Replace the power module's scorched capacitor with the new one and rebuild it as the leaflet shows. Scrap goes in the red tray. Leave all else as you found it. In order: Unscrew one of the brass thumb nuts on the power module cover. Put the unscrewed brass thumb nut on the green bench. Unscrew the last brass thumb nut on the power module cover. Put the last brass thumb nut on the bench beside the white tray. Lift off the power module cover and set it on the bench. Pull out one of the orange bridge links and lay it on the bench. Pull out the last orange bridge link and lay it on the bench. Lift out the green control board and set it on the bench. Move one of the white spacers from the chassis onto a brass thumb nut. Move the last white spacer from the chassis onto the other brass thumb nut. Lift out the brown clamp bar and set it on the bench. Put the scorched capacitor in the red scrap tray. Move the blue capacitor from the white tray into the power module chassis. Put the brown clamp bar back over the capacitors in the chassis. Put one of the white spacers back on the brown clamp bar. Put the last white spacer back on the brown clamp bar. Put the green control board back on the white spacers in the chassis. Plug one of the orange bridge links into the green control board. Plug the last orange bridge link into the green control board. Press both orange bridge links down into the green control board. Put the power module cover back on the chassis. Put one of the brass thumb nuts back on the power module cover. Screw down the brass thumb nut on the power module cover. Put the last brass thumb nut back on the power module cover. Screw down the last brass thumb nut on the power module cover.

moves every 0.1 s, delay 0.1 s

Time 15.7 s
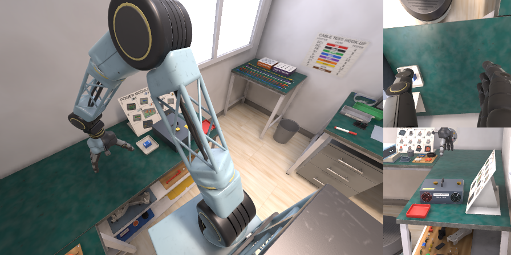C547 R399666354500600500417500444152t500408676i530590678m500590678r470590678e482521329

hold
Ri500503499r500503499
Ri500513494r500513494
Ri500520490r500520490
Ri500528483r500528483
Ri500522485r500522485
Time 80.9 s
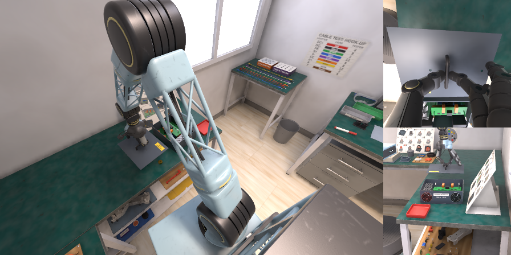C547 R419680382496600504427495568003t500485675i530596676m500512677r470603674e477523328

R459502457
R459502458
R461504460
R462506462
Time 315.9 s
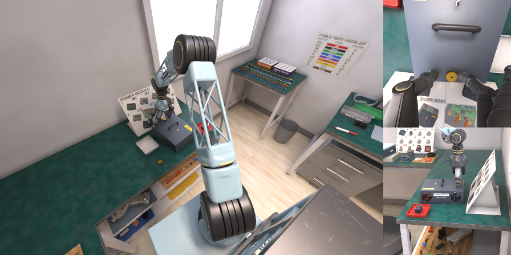C547 R450688454500600499431500427043t500468676i530625656m500534679r470625657e500550376

R493501515
R492500511m500495499
R480501493m500495499
R470501477m500498499
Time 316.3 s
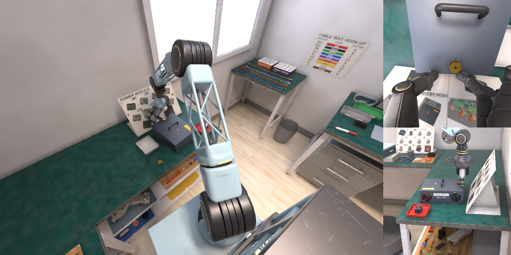C547 R445689456500600499431500428039t500467676i530625656m500530678r470625657e497553378

R480500475m500501500
R499500483
R514499492
R520499491t500501500
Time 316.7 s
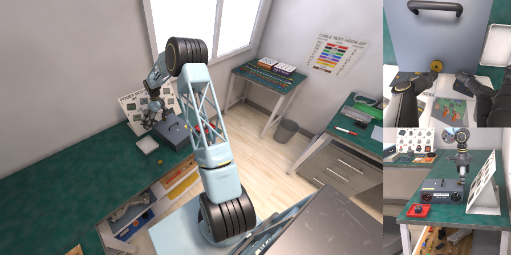C547 R441688449500600500432500427043t500464676i530625656m500530678r470625657e496549374

R517498483t500504499
R510499478t500507499
R506499481t500509498
R509500489t500512498
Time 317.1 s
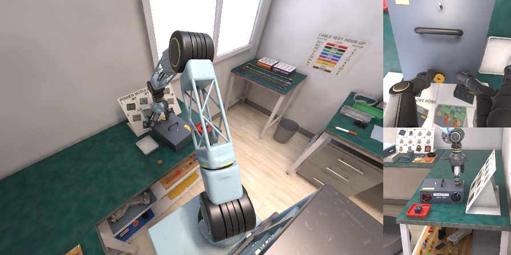C547 R447688443500600500431500428046t500461677i530625656m500530678r470625657e499545371

R519500509t500512498
R527500525t500505499
R517500524t500499500
R499500513t500497500
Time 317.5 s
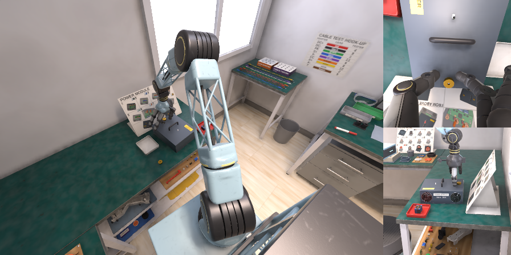C547 R455688450500600499431500428036t500471675i530625656m500530678r470625657e503546374

R488500507t500497501
R487500509
R490499513
R491499515t500499500m500497500
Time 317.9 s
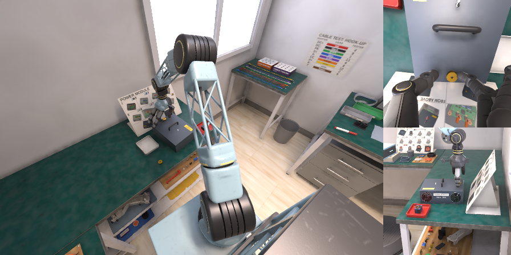C547 R450688454500600499431500427044t500468676i530625656m500536679r470625657e501550376

R493500515m500494499
R492501510m500493499
R480501491m500493499
R470501473
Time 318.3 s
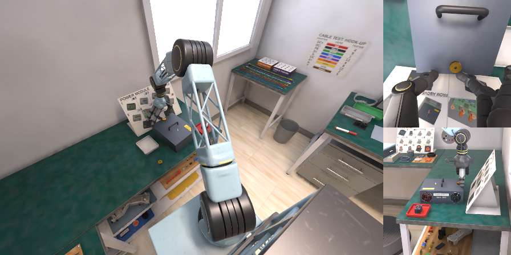C547 R445688456500600499431499428039t500467676i530625656m500529678r470625657e498553378

R479499472m500501500
R498500483
R514500493
R521500492
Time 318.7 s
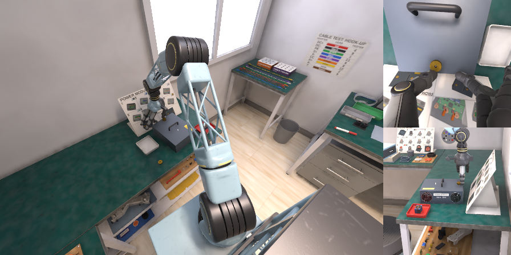C547 R441688449500600501432501427042t500464676i530625656m500530678r470625657e496549374

R520502484t500504499
R515504478t500506499
R511504482t500508499
R512503491t500510499e505494496
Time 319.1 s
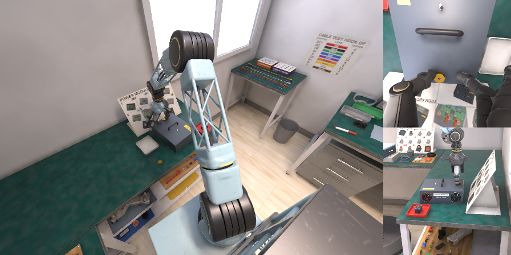C547 R447688444500600500432501427045t500462676i530625656m500530678r470625657e499545372

R510501498t500509499e503497498
Rt500503500
Rt500498500
hold
R501498500t500498500m500499500
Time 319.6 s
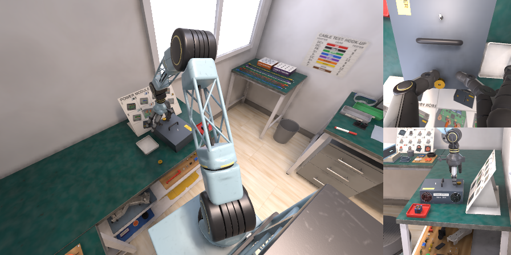C547 R450688443500600500431500427037t500470676i530625656m500530678r470625657e500544371

R501490500
R500480498
R500476488
R500478475
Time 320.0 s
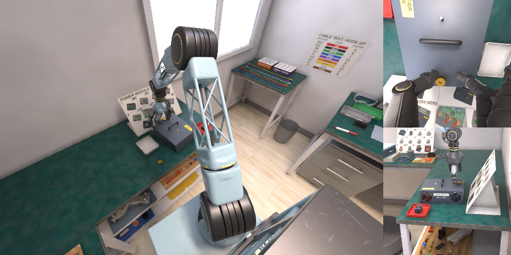C547 R450683442500600500431500428038t500468676i530625656m500530678r470625657e502540367

R500486461499500501500
R499494452
R498500449
R496501448498500500500
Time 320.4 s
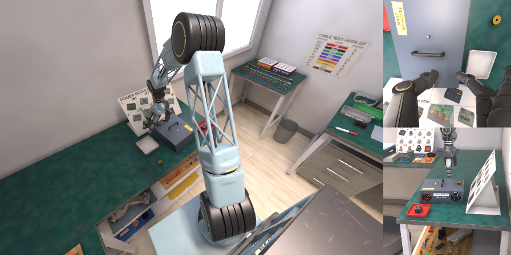C547 R450678425499600500431499428038t500468676i530625656m500529678r470625657e503530356

R497504448498500501500
R498508448
R498514448
R499519450498500501500
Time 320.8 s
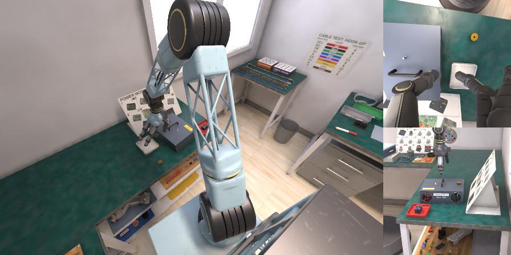C547 R449681403498600498431498428038t500468676i530625656m500529678r470625657e502524347

R500522454
R501523458
R499523462
R500522468499500501500
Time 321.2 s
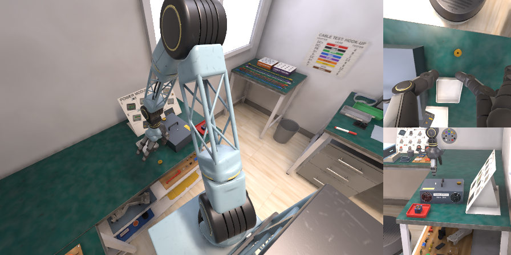C547 R449690383497600497431496428038t500468676i530625656m500529678r470625657e498524345

R500518476
R500513483499499500500
R500507490
hold
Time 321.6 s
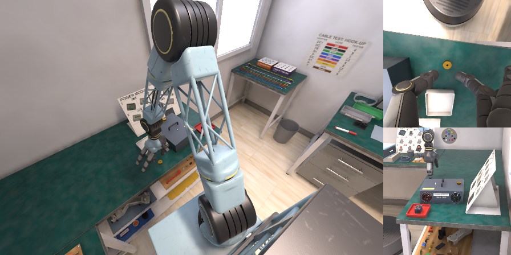C547 R449697374497600496432495427038t500468676i530625656m500529678r470625657e495525346

R500500500
hold
hold
hold
